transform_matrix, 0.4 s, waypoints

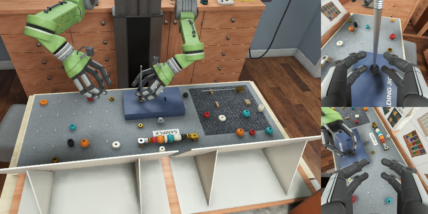R 590 -190 184, 22 61 -76, 94 -34 0, 30, tips 18 -23 147, 18 23 147, -18 23 147, -18 -23 147. L 518 -55 98, 14 -81 -58, -99 -17 0, 37, tips 18 27 147, 18 -26 147, -18 -25 147, -18 25 147. Base. Camera 1249 -132 757, -69 16 -71, 16 99 6
right matrix: 0.260 0.940 0.222 0.590 0.716 -0.342 0.609 -0.190 0.648 0.001 -0.761 0.184; gripper: 0.030; thumb: 0.018 -0.023 0.147; index: 0.018 0.023 0.147; middle: -0.018 0.023 0.147; ring: -0.018 -0.023 0.147
left matrix: 0.102 -0.985 0.138 0.518 -0.567 -0.172 -0.806 -0.055 0.817 0.004 -0.576 0.098; gripper: 0.037; thumb: 0.018 0.027 0.147; index: 0.018 -0.026 0.147; middle: -0.018 -0.025 0.147; ring: -0.018 0.025 0.147
base: 0.000 0.000 0.000

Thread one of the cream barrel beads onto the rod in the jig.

right matrix: 0.260 0.940 0.222 0.590 0.716 -0.342 0.608 -0.190 0.648 0.001 -0.762 0.184; thumb: 0.018 -0.024 0.147; ring: -0.018 -0.023 0.146
left matrix: 0.102 -0.985 0.139 0.518 -0.566 -0.172 -0.806 -0.055 0.818 0.004 -0.575 0.099; gripper: 0.035; thumb: 0.018 0.026 0.147; middle: -0.018 -0.026 0.146
